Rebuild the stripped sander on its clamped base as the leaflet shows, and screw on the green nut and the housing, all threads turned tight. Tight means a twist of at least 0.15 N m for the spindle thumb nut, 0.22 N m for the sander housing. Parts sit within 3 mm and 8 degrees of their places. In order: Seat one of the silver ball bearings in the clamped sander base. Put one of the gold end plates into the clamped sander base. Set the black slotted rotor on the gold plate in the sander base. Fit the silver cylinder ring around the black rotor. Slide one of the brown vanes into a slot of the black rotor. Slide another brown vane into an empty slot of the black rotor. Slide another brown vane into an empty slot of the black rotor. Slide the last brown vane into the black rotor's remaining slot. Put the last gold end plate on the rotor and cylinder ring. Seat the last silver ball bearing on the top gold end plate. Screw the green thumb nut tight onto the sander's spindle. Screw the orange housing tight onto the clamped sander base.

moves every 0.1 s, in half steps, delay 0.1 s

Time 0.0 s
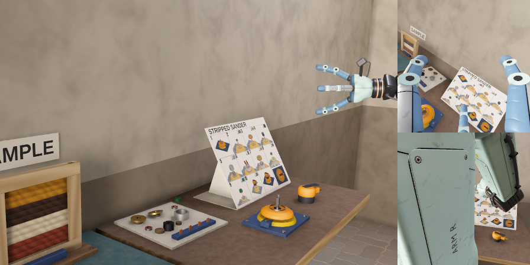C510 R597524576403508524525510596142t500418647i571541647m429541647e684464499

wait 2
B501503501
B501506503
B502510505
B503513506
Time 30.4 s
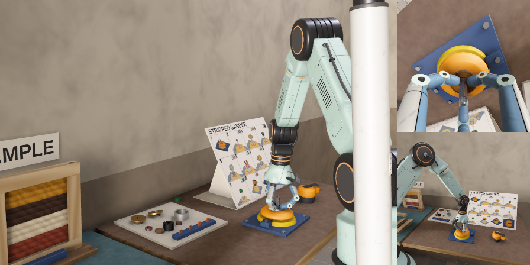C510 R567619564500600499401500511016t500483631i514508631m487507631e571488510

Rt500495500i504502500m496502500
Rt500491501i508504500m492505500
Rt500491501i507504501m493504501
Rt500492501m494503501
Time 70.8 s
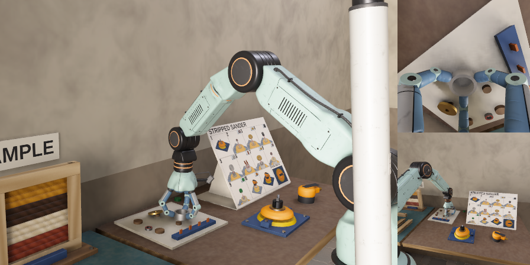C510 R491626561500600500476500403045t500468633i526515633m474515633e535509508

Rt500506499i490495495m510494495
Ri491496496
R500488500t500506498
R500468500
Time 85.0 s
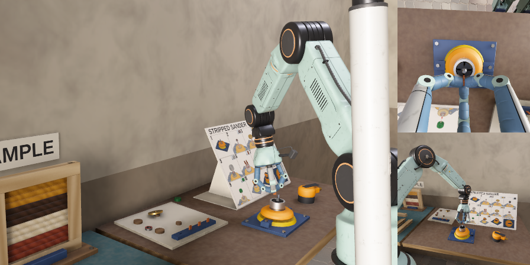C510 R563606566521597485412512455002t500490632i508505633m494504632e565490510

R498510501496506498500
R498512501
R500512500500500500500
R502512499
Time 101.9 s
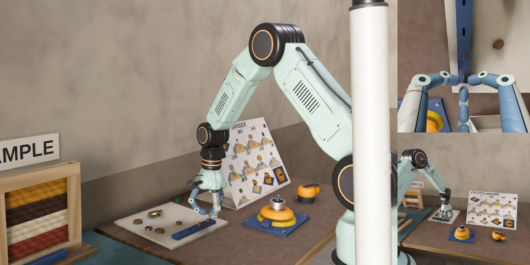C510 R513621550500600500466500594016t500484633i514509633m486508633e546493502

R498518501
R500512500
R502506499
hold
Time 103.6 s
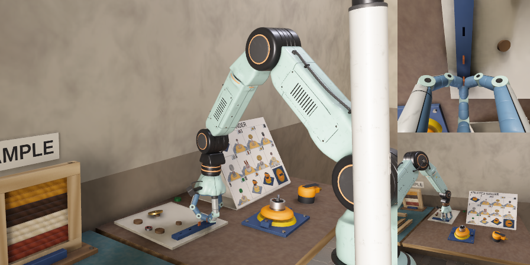C510 R513624550500600500466500594001t500491633i508505633m494504632e545495503

R508432501501510502500
R522418505503522503500
R553426510504548507500
R585448515503572510500m501500500
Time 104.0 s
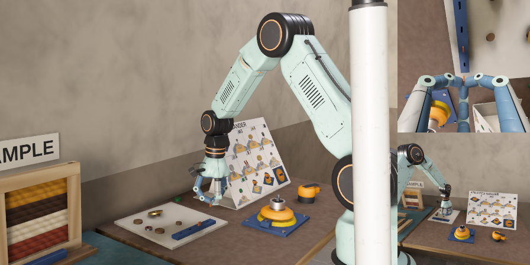C510 R516609550498600502479498598001t500491633i508505633m494503632e550487497

R605470519502584514500
R610490520501586517500
R610500520501586517500
R609502521500586518500
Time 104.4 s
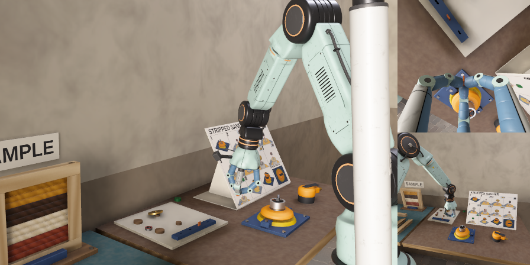C510 R538604554489599508541497591001t500491633i508505633m494504632e563479493

R605500519497580518500
R601500518494572518500
R587502516496554514500
R574504514498536510500
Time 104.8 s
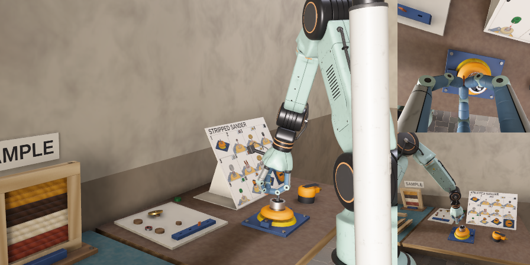C510 R560604559481597514584509554001t500491633i508505633m494504632e574476493

R552510509498518504500
R534516506
R515512503
hold
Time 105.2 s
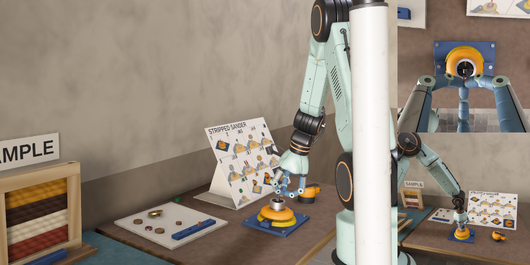C510 R571606560479597515589512543001t500491633i508505633m494504632e579477496

hold
hold
hold
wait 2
R500502503
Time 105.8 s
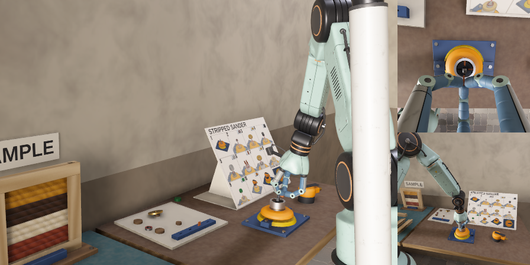C510 R571606560480597515589512543001t500491633i508505633m494504632e579477496

R500506503499498498500t500502498m500499500
R500510503499496498500
R500512503
R500510503
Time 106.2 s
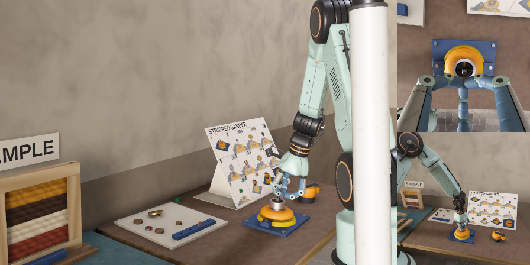C510 R571608561480597514589511545001t500490633i508505632m494503632e579478498

R500510500
R500508500
R500506500
R500506500
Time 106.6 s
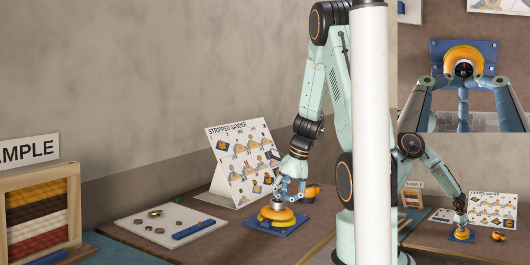C510 R571610561480597514589511545001t500490632i508505632m494503632e579479499

hold
R502500499
hold
R500500497
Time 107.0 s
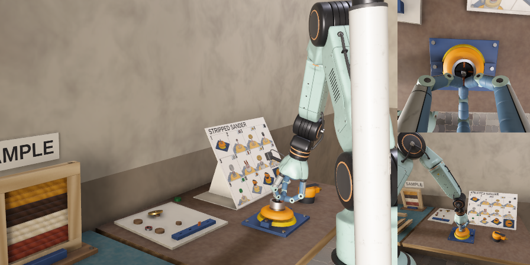C510 R571610561480597514589511545001t500490632i508505632m494503632e579480500

hold
R500502500497500497500
R498502501494500490500
R497502503489500483500
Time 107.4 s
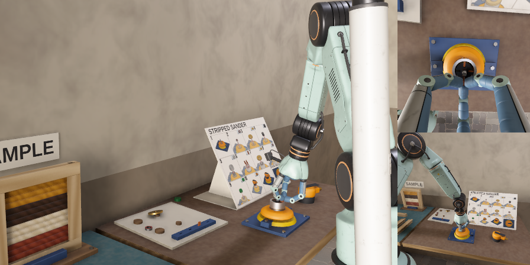C510 R571610561482598513589510545001t500490632i508505632m494503632e579480500

R495504504485500479500
R497504503485500479500
R497504503487500482500
R500504503491500486500
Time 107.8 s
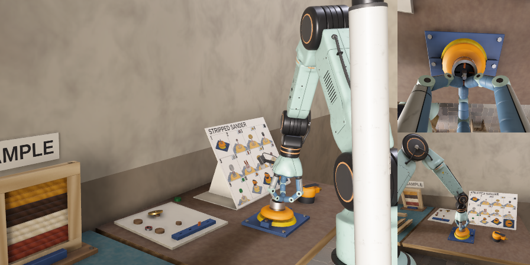C510 R571611561496600503590502544001t500490632i508505632m493503632e575482502

hold
R500500500499500498500
hold
hold
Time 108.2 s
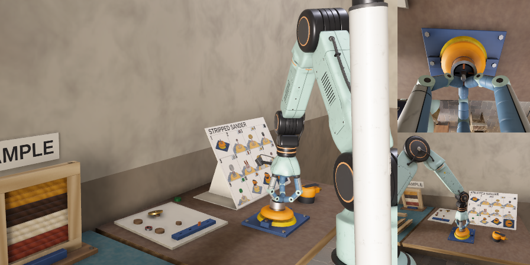C510 R571611561501600500590499544001t500490632i508505632m493503632e573483504

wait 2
R499500498
hold
R497500500
hold
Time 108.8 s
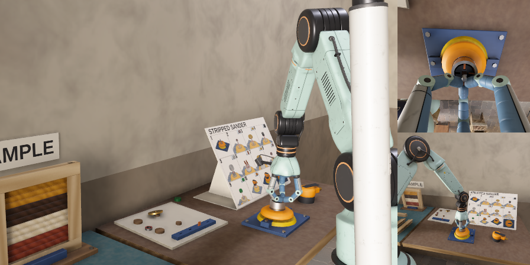C510 R571612561501600500590499544001t500490632i508505632m493503632e573483504

hold
hold
Ri499497499m501501500
Rt500501500i500499500m501500500
Rt500499500i501500500m499500500
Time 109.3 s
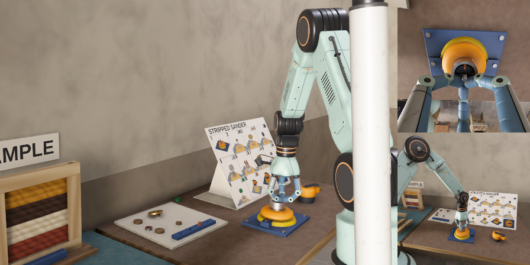C510 R570612561501600500590499544001t500490632i508505632m494503632e573483504

Rt500497500i503502500m497501500
Rt500494500i504503500m495502500
Rt500494500i505503500m493504500
Rt500496500
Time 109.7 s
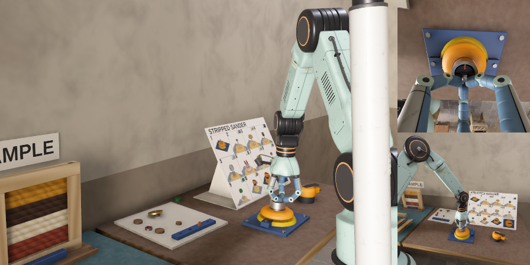C510 R570612561501600500590499544007t500488633i510507633m491504632e573483504

hold
Ri501500500
hold
R500498500m500501500
R500482500
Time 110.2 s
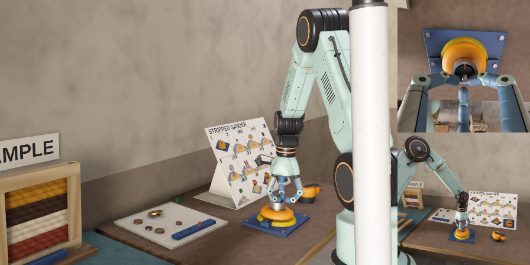C510 R570612561501600500590499544016t500484632i514508633m486507632e573483504

R499464498
R475460492500492500500
R445466484500478500500
R417488475500454500500
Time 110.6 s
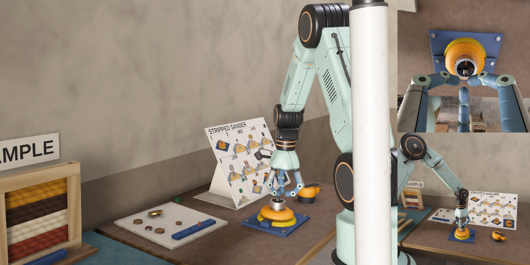C510 R568605560501600500589499547016t500484633i514508633m486508632e573480500

R396512469499432498500
R388522466498420501500
R387524467498414501500
R388524466498412501500
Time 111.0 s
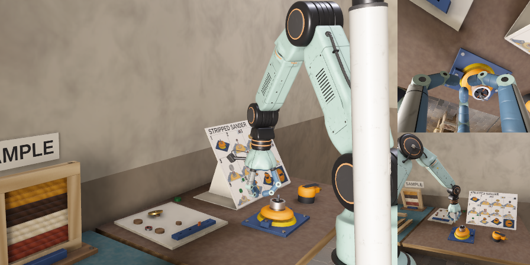C510 R547606554502600500559499581016t500484633i514508633m486508632e565481496

R389522467500416503500
R395524468500420503500
R406526472500428503500
R420530476500446503500
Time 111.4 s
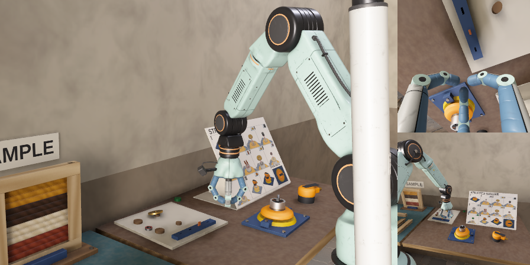C510 R523611547501600500498500600016t500484633i514508633m486508632e553485496

R432528481500464503500
R449526485498480501500
R465520490500492500500
R482512494
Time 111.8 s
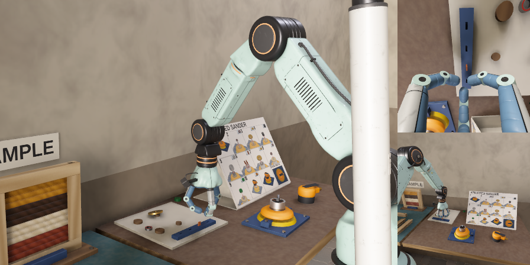C510 R508617543501600500468500595016t500484633i514508633m486508632e545490497

R495504497
R500500500
hold
hold
hold
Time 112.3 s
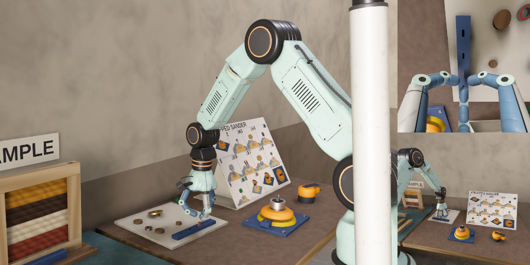C510 R506619542501600500467500594016t500484633i514508633m486508632e543491497

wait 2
R500508500
R501518502
R501524502498500501500
R500524500
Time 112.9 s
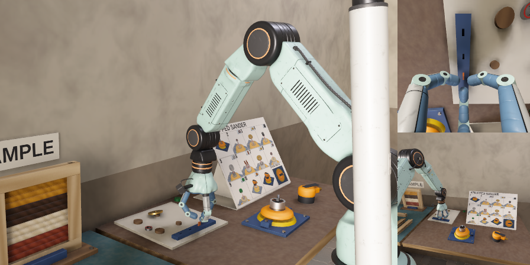C510 R506621542500600500467500594016t500484633i514508633m486508632e543492498

R500518500
R500512500
hold
hold
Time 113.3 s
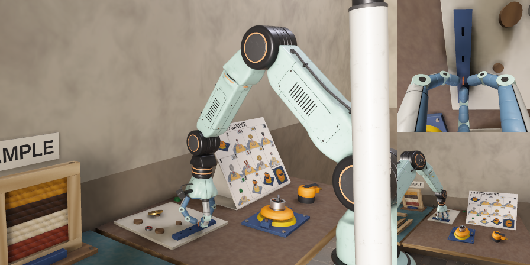C510 R506625542500600500467500594016t500484633i514508633m486508632e541495500

R500502500
hold
R500500500
hold
hold
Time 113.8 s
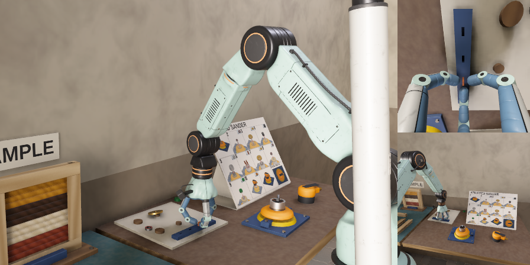C510 R506625542500600500467500594016t500484633i514508633m486508632e541495500

R500498500
hold
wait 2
Rt500505500i496497500m504497500
hold
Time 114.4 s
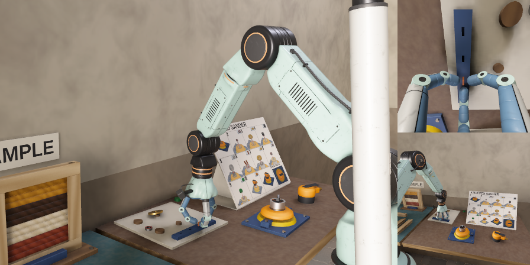C510 R506625542500600500467500594016t500484633i514508633m486508632e541495500

Rt500505500i496497500
Rt500505500i495497500m504498500
Rt500504500i495498500m504498500
Rt500505500i495498500m504498500
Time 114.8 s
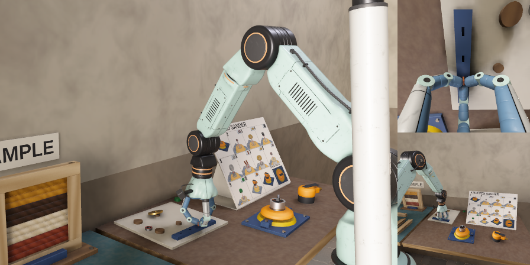C510 R506625542500600500467500594004t500490633i509505633m491505633e541495500

Rt500499500i500500499m504498500
Rt500501499i497498498m501499499
R501502502t500503497i496497496m502499497
Rm502499498
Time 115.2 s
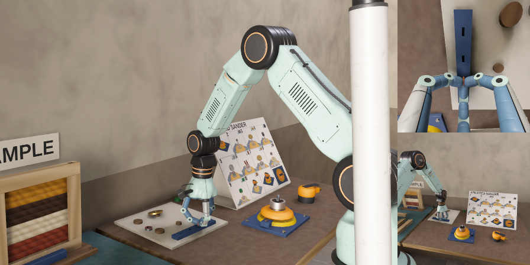C510 R506625542500600500467500594002t500490633i508505633m493504633e541495500

R500490500t500503498i496497497
R500468500
R504442502500508500500
R513422503502524499500
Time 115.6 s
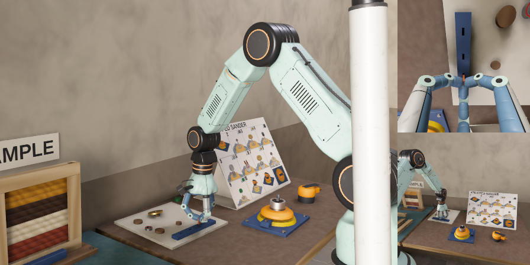C510 R506620542500600500468500595001t500491633i508505633m494504632e542493498

R524422506502548499500
R536440512502572499500
R546462514502586499500
R550478516503590500500
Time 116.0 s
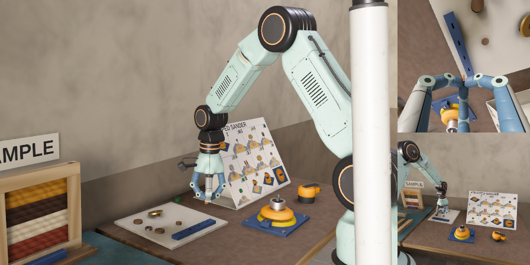C510 R512606544501600501509499600001t500491633i508505633m494504632e550485493

R552488516503590500500
R554496518504590499500
R554500518504588499500
R554500518504588502500
